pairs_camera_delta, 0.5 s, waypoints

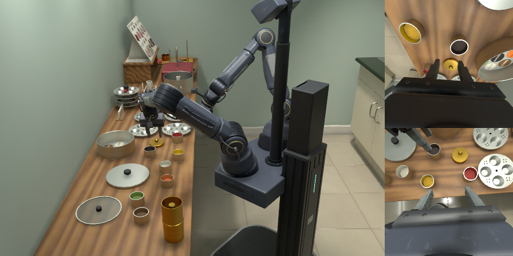R 1 -22 1900, -55 75 38, 3 -43 90, 80. L -180 31 1868, 6 71 70, -100 1 8, 45. Base. Camera 949, -3 -90 -43

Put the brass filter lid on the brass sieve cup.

R: position x=+0 y=+0 z=+0 | L: position x=-12 y=+3 z=+123 rotation rx=+1.3 ry=+25.0 rz=+12.1 | base forward=+0 left=+0 turn_left=+0.0
